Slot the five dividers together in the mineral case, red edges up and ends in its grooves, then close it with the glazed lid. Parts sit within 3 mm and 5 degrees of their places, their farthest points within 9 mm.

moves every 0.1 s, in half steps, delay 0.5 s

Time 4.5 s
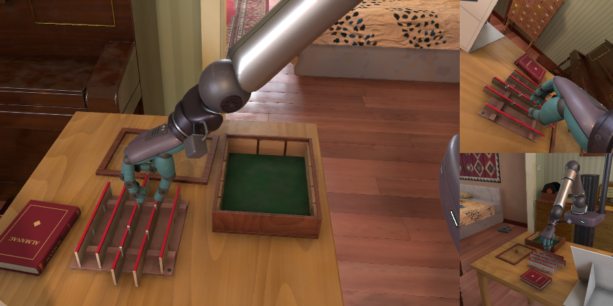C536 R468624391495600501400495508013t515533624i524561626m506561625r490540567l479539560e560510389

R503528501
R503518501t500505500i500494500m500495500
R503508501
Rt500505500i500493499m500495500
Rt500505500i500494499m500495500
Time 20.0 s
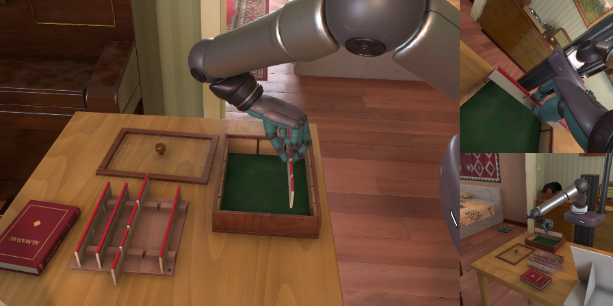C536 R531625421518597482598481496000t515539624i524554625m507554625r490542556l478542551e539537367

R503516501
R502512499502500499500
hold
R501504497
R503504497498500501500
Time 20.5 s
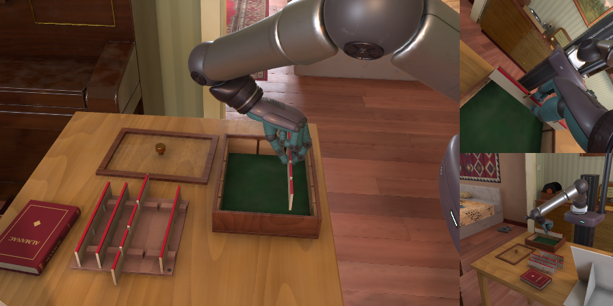C536 R531627422518597483598481495000t515539624i524554625m507554625r490543556l478542550e539537367

R504506498496500502500
R503508501494500501500
R502510504
R502510504
R501512502498500501500
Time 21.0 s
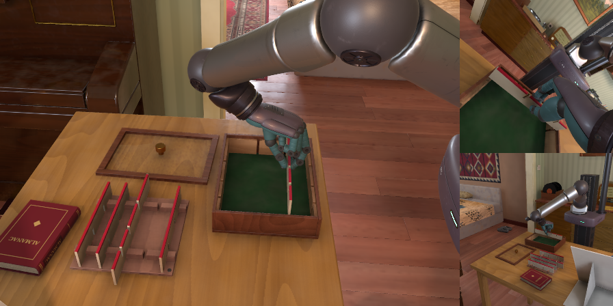C536 R531629421519597485598480495000t515539624i524554625m507554625r490543556l478542550e538539366

R503512501
R503510501
R503508501
hold
hold
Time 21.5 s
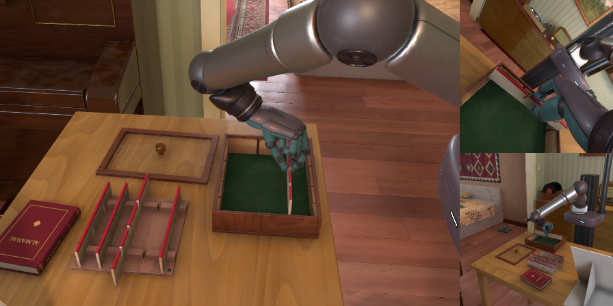C536 R531631421519597482598480495000t515539624i524554625m507554625r490543556l478542550e537540368

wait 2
R501500502
R501500502503500501500
R501502502
R503506501
R503510501
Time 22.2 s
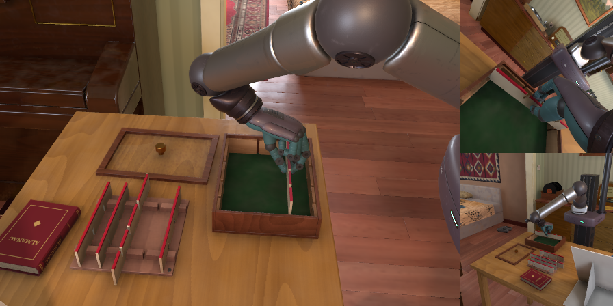C536 R531632421518597481598481495000t515539624i524554625m507554625r490543556l478542550e537540368

R503514501
R503518501
R503518501
R503518501t503516494m499494498
R501518502
R501518502
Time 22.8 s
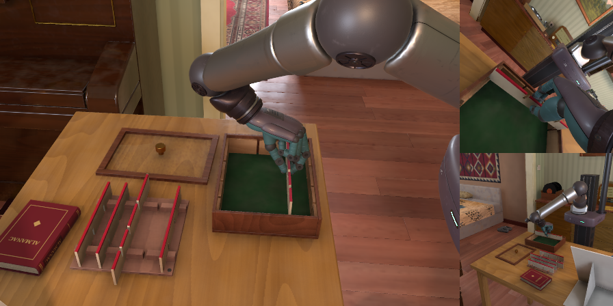C536 R531632421518597482598481495000t515539624i524554625m507554625r490543556l478542550e537540368

R501518502
R503518501
R503518501
R503520501
R501520502
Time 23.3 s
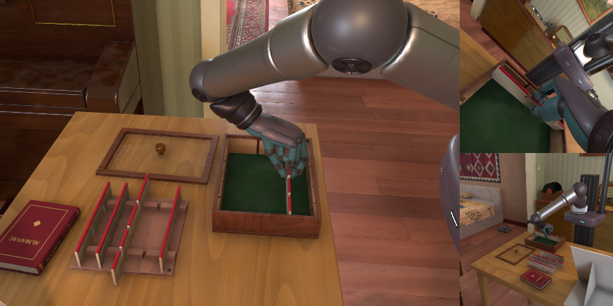C536 R531635421518597483598481495000t515539624i524553625m507554625r490543556l478542550e536542368

R501518502
R501518502
R503518501
R503518501
hold
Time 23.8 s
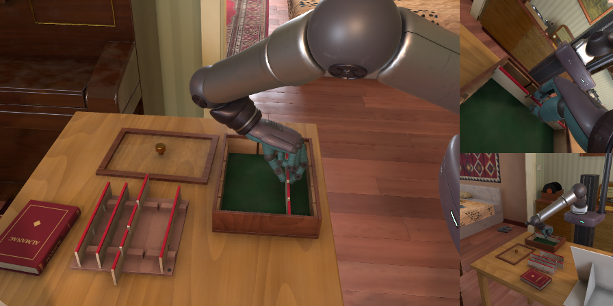C536 R531638421518597483598481495000t516539624i524553625m507554625r490543556l478542550e535544368

hold
hold
R503508501t502508497i499496498m499496498
R503504501t500499500i500499500m500499500
R503502501t500497500i500502500m500502500
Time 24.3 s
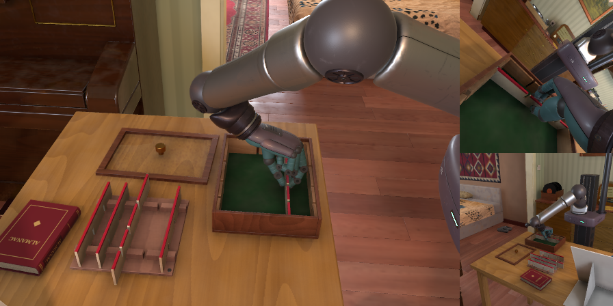C536 R531641421518597483598481495000t515540624i524554625m507554625r490543556l478542550e534546369

R503498501t500496500i500504500m500504500
R502486499t500494500i500506499m500507499r500499502l500499501
R503470501t500494500i500505500r500497503l501498505
R503456501t500497500m500503500r500498506l500499504
R500450500500498500500r500499504l501498504
R492450497500490500500l501499504
R483454492501476502500r500500502l501499504
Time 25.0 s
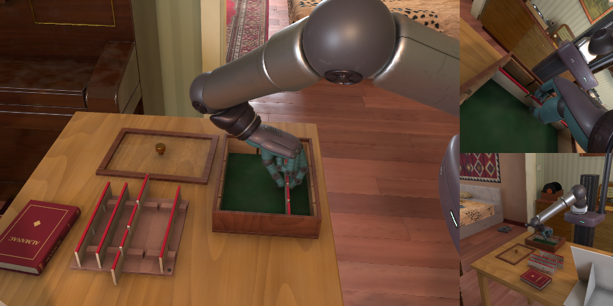C536 R531641421518597482598481495005t515537624i524557625m506557626r490543556l478542550e534546369

R467462484503456501500r500500502
R454474479503440503500r500500502
R445484474503430503500r500500502l500500501
R445494474502428505500r500500502
R444498472502426505500r500500502
